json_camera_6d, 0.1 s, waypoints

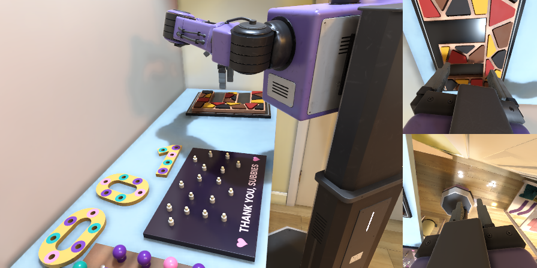R 576 -272 1098, 6 87 49, 99 -13 11, 33. L 116 -236 1153, 6 87 50, -42 47 -78, 90. Base. Camera 473, -6 -87 -49
{"right": {"position": [0.576, -0.272, 1.098], "rotation": [-0.161, -0.476, 0.865, 0.985, -0.129, 0.113], "gripper": 0.033}, "left": {"position": [0.116, -0.236, 1.153], "rotation": [0.908, 0.163, -0.387, -0.416, 0.472, -0.777], "gripper": 0.090}, "base": [0.000, 0.000, 0.000]}

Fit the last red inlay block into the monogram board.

{"right": {"position": [0.576, -0.272, 1.098], "rotation": [-0.161, -0.476, 0.864, 0.985, -0.125, 0.115], "gripper": 0.033}, "left": {"position": [0.098, -0.251, 1.085], "rotation": [0.988, 0.019, -0.152, -0.141, 0.491, -0.860], "gripper": 0.090}, "base": [0.000, 0.000, -0.001]}
